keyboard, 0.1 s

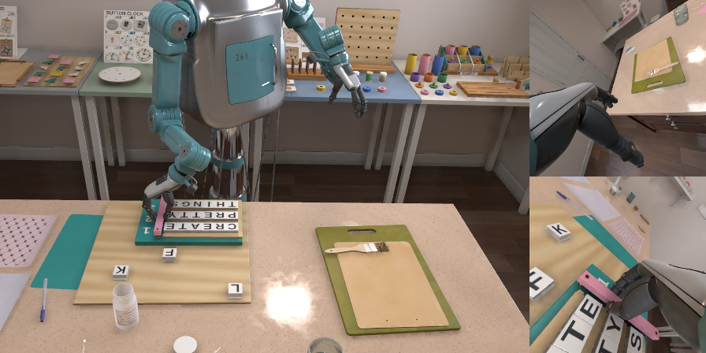R -261 898 1166, 0 100 0, -100 0 -1, 13, tips 15 32 124, 22 59 126, 5 61 125. L 291 671 1473, 0 100 0, -67 0 74, 96, tips 15 12 123, 21 -106 124, 4 -106 125. Base. Camera 960, 3 54 84, 100 -5 0

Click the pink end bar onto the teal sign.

R> f1 x13
